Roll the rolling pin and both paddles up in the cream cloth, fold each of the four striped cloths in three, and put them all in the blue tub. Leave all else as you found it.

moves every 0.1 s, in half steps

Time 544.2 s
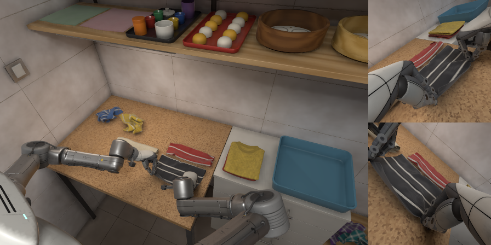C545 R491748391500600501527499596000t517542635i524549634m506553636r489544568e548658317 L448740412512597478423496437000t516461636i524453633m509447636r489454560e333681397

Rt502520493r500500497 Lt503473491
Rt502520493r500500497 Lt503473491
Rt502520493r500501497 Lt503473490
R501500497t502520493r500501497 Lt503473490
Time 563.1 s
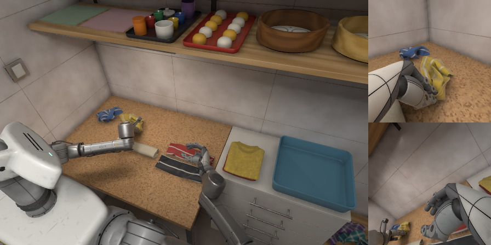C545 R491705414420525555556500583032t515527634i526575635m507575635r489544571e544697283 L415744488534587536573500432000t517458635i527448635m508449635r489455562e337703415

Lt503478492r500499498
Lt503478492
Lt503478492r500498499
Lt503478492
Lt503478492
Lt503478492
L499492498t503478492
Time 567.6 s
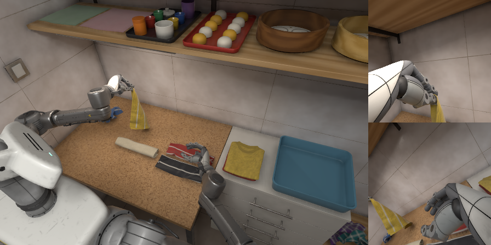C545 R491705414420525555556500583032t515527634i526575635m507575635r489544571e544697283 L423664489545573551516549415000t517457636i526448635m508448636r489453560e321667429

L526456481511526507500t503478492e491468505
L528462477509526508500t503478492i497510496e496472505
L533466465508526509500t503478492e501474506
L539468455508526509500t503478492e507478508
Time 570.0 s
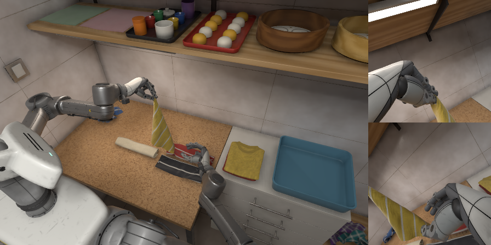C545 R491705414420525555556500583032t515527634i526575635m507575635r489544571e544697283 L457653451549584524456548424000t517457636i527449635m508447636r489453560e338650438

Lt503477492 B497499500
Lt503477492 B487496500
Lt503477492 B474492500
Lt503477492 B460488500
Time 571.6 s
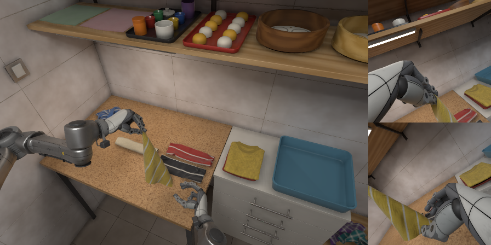C545 R484706363420525555556500583032t515527634i526575635m507575635r489544571e537697231 L451653401549584524456548424000t517457636i527448635m509447636r489453560e331650386

Lt503477491
Lt503477491
Lt503477492
Lt503477492
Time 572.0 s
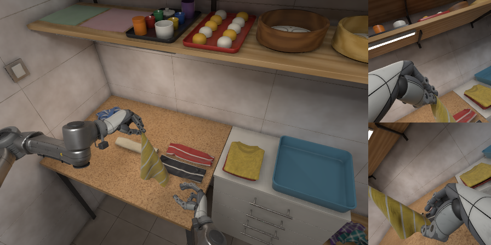C545 R484705362420525555556500583032t515527634i526575635m507575635r489544571e537697231 L450652399549584525456548424000t517457636i527449635m508447636r489453560e331650386

Lt503477492
Lt503477492
Lt503477492
Lt503477492
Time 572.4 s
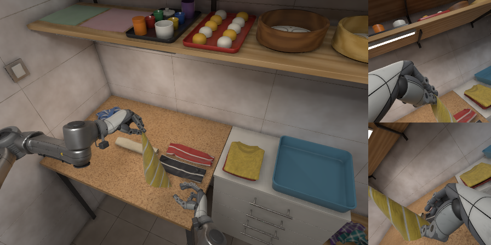C545 R484705362420525555556500583032t515527634i526575635m507575635r489544571e537697231 L450653399549584524456548424000t517457636i527449635m508447636r489453560e331650386

Lt503477492
Lt503477492
Lt503477492
Lt503477491
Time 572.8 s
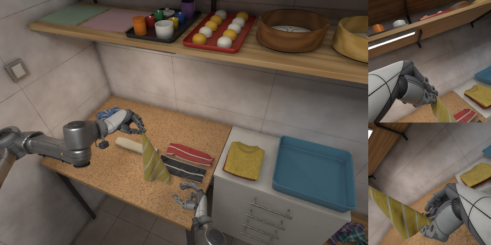C545 R484705362420525555556500583032t515527634i526575635m507575635r489544571e537697231 L450653399549584524456548424000t517457636i527448635m509447636r489453560e331650386

Lt503477491
Lt503477491
Lt503477492
Lt503477492
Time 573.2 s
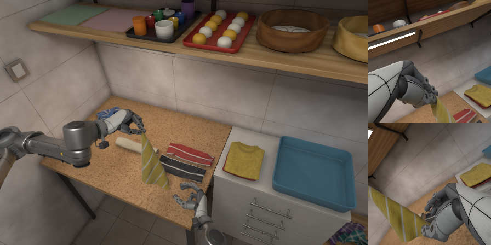C545 R484705362420525555556500583032t515527634i526575635m507575635r489544571e537697231 L450653399549584524456548424000t517458636i526449635m508447636r489453560e331650386

Lt503477492
Lt503477492
Lt503477492
Lt503477492
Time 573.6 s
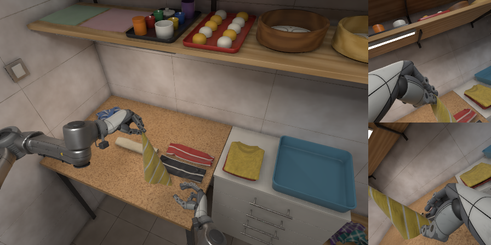C545 R484705362420525555556500583032t515527634i526575635m507575635r489544571e537697231 L450653399549584524456548424000t517457636i527449635m508447636r489453560e331650386

Lt503477492
Lt503477492
Lt503477492
Lt503477492
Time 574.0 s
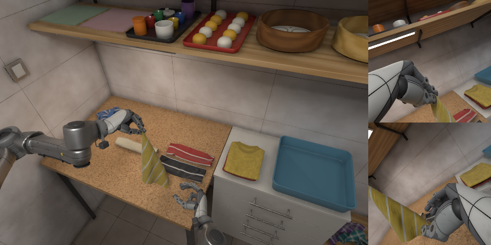C545 R484705362420525555556500583032t515527634i526575635m507575635r489544571e537697231 L450653399549584524456548424000t517457636i527448635m509447636r489453560e331650386

Lt503477491
Lt503477491
Lt503477491
Lt503477492
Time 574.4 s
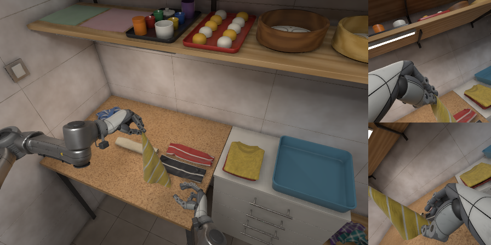C545 R484705362420525555556500583032t515527634i526575635m507575635r489544571e537697231 L450653399549584524456548424000t517458636i526449635m508447636r489453560e331650386

Lt503477492
Lt503477492
Lt503477492
Lt503477492
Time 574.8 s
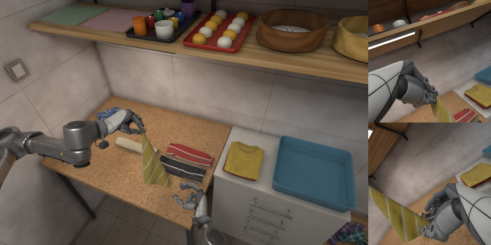C545 R484705362420525555556500583032t515527634i526575635m507575635r489544571e537697231 L450653399549584524456548424000t517457636i527449635m508447636r489453560e331650386

Lt503477492
Lt503477492
Lt503477492
Lt503477492
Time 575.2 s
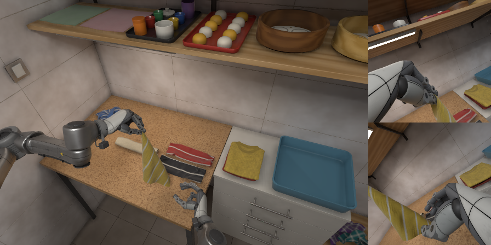C545 R484705362420525555556500583032t515527634i526575635m507575635r489544571e537697231 L450653399549584524456548424000t517457636i527448635m509447636r489453560e331650386

Lt503477491
Lt503477491
Lt503477491
Lt503477492
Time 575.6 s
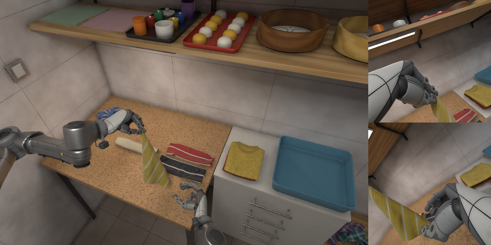C545 R484705362420525555556500583032t515527634i526575635m507575635r489544571e537697231 L450653399549584524456548424000t517458636i526449635m508447636r489453560e331650386

Lt503477492
Lt503477492
Lt503477492
Lt503477492
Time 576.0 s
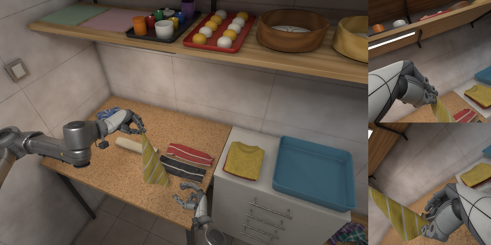C545 R484705362420525555556500583032t515527634i526575635m507575635r489544571e537697231 L450653399549584524456548424000t517457636i527448635m508447636r489453560e331650386

Lt503477492
Lt503477492
Lt503477492
Lt503477492
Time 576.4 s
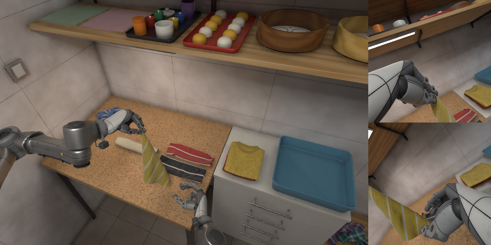C545 R484705362420525555556500583032t515527634i526575635m507575635r489544571e537697231 L450653399549584524456548424000t517457636i527448635m509447636r489453560e331650386

Lt503477491
Lt503477491
Lt503477491
Lt503477492
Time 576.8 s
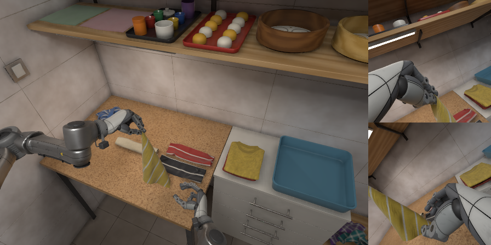C545 R484705362420525555556500583032t515527634i526575635m507575635r489544571e537697231 L450653399549584524456548424000t517457636i526449635m508447636r489453560e331650386

Lt503477492
Lt503477492
Lt503477492
Lt503477492
Lt503477492
Lt503477492
L499498498499496503500t503477492
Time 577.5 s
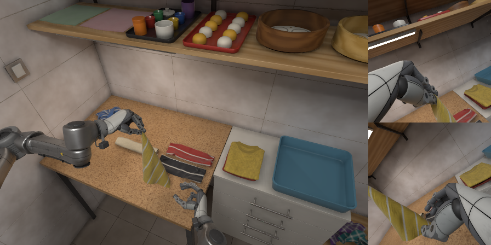C545 R484705362420525555556500583032t515527634i526575635m507575635r489544571e537697231 L450653399549584524456548424000t517457636i527448635m509447636r489453560e331650386

L499498498499492503500t503477491
L501498497498490505500t503477491
L499500498497486506500t503477491
L499498498496482509500t503477492
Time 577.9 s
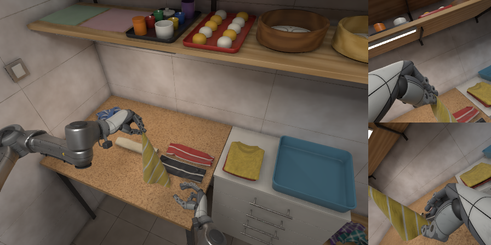C545 R484705362420525555556500583032t515527634i526575635m507575635r489544571e537697231 L451653399545585526459546421000t517457636i527449635m508447636r489453560e335648387

L500498496494480510500t503477492
L501498497495480512500t503477492
L501498497497480511500t503477492
L501498497497480511500t503477492
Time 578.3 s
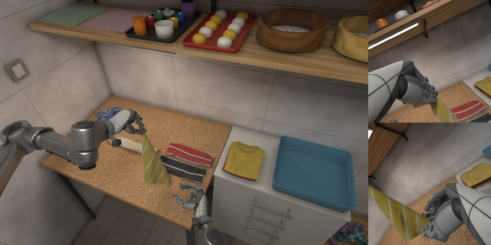C545 R484705362420525555556500583032t515527634i526575635m507575635r489544571e537697231 L450653400534589529468540414000t517457636i527448635m508448636r489453560e343645388

L501500497494480510500t503477492
L499498498494480510500t503477492
L499498498494478510500t503477491e542476501
L501498497497478511500t503477491e540464502
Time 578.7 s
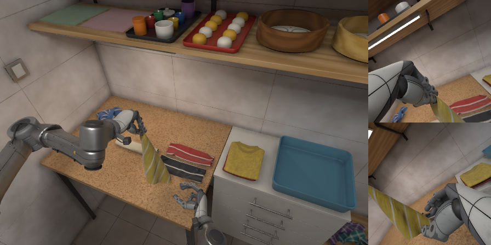C545 R484705362420525555556500583032t515527634i526575635m507575635r489544571e537697231 L450653399523593530479535409000t517457636i527448635m508448636r489453560e352641389

L501498497497480511500t503477491e534452499
L499498498495480512500t503477491e529444498
L499498498494480510500t503477491e528444496
L499498498494480510500t503477491e533448493
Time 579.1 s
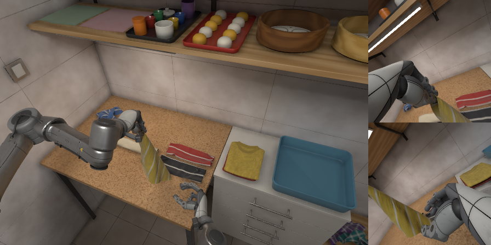C545 R484705362420525555556500583032t515527634i526575635m507575635r489544571e537697231 L451654399512595529490530405000t517457636i527448635m508448635r489453560e359630388

L500498500496480509500t503477491e530450492
L500500500494480510500t503477492e531450489
L500498500494480510500t503477492e534452487
L499498498496480509500t503477492e533460488
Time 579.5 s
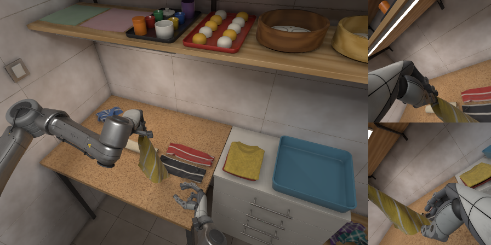C545 R484705362420525555556500583032t515527634i526575635m507575635r489544571e537697231 L451654400502596527500527404000t517457636i527448635m508449635r489453560e365620386

L497500499496482509500t503477492e531472489
L497498499498486508500t503477491e525476491
L497498499498490505500t503477491e520478491
Lt503477491
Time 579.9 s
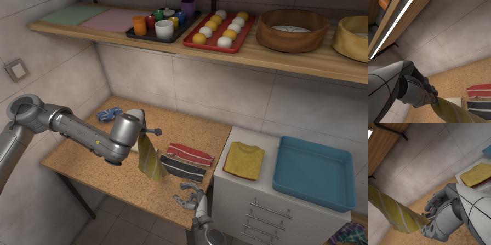C545 R484705362420525555556500583032t515527634i526575635m507575635r489544571e537697231 L451654400493597525510525404000t517457636i527448635m508449635r489453560e370614384

L497498499t503477492
Lt503477492
Lt503477492
Lt503477491
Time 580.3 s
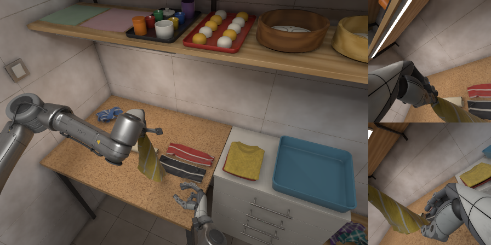C545 R484705362420525555556500583032t515527634i526575635m507575635r489544571e537697231 L451654400492597524511525404000t517457636i527448635m508449635r489453560e370613384

Lt503477491
Lt503477491
Lt503477492
Lt503477492
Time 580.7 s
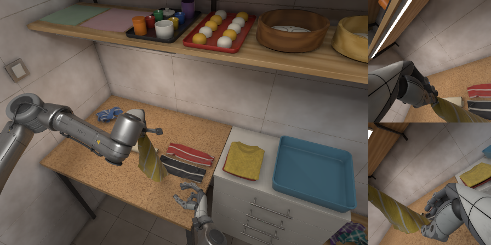C545 R484705362420525555556500583032t515527634i526575635m507575635r489544571e537697231 L451654400492597524511525404000t517457636i527448635m508449635r489453560e370613384

Lt503477492
Lt503477491
L496498498500502500500t503477491
L496498498500508500500t503477491e490488499
L495498496500516500500t503477492e481486499
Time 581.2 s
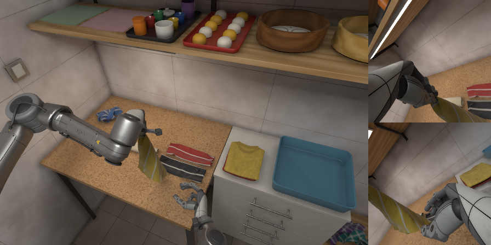C545 R484705362420525555556500583032t515527634i526575635m507575635r489544571e537697231 L451654400493597525509525404000t517457636i527448635m508449635r489453560e370613384

L495498496500522500500t503477492
L495498496500528500500t503477492
L494498497499532498500t503477491
L495498496499534498500t503477491e455502505
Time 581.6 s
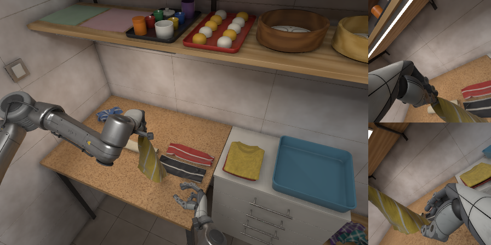C545 R484705362420525555556500583032t515527634i526575635m507575635r489544571e537697231 L451654399496597526493525403000t517457636i527448635m508448635r489453560e363612385

L495498496499534498500t503477491
L495498496500536500500t503477491
L495498496500536500500t503477491
L495498496499536498500t503477492
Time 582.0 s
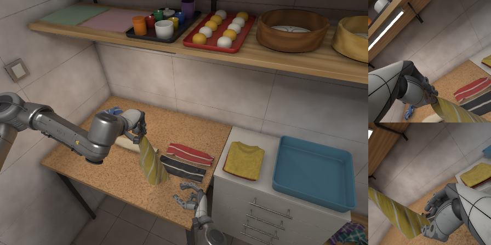C545 R484705362420525555556500583032t515527634i526575635m507575635r489544571e537697231 L451654398503597525466525409000t517458636i527449635m508448635r489453560e353613385

L494500497499534498500t503477492
L494498497499534498500t503477492
L495498496499536498500t503477491e455508498
L495498496500536500500t503477491
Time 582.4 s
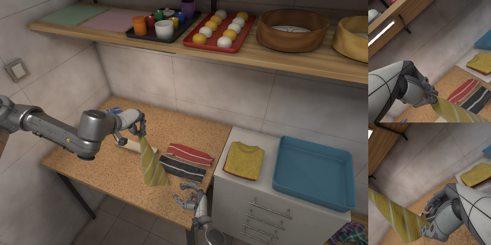C545 R484705362420525555556500583032t515527634i526575635m507575635r489544571e537697231 L451654398510597523445525420000t517457636i527448635m508448635r489453560e343615385

L495498496500536500500t503477491
L495498496499534498500t503477491
L496498498499534498500t503477491
L495498498499536498500t503477491
